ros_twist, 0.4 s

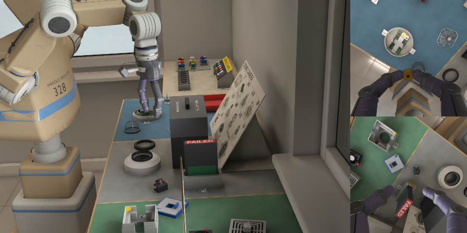R 456 -316 1051, -1 0 -100, -59 81 0, 47, tips 0 -32 146, 0 31 147. L 329 318 1009, 0 -1 -100, 67 -74 0, 13, tips 0 14 146, 0 -15 146. Base. Camera 673 -1581 1526, -11 92 -36, 99 9 -6

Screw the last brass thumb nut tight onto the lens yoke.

right_twist: {linear: {x: -0.001, y: -0.001, z: 0.000}, angular: {x: 0.00, y: 0.00, z: 0.00}}
right_gripper: {position: 0.047}
right_thumb: {thumb_x: 0.000, thumb_y: 0.000, thumb_z: 0.000}
right_index: {index_x: 0.000, index_y: 0.000, index_z: 0.000}
left_twist: {linear: {x: -0.001, y: -0.001, z: 0.000}, angular: {x: 0.00, y: 0.00, z: 0.00}}
left_gripper: {position: 0.000}
left_thumb: {thumb_x: 0.000, thumb_y: 0.000, thumb_z: 0.000}
left_index: {index_x: 0.000, index_y: 0.000, index_z: 0.000}
cmd_vel: {linear: {x: -0.052, y: 0.066}, angular: {z: 0.157}}
